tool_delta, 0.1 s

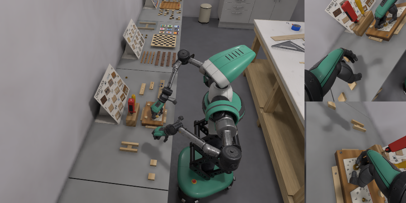R 44 1251 1174, -1 100 2, -75 1 -66, 14, tips 17 26 106, 18 67 107, 7 44 73, -10 39 63, -22 40 58. L 61 1161 899, 0 100 0, 84 0 -54, 44, tips 15 -17 124, 24 -77 125, 7 -77 125, -10 -40 66, -21 -39 59. Base. Camera 2155, 0 68 73, 100 -1 0

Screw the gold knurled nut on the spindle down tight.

R499503500499501466501t500500500i499501500m500500501r500500501l500500501 L500500501500500500499t500499500i500501500r500500500l500500500 B500500500
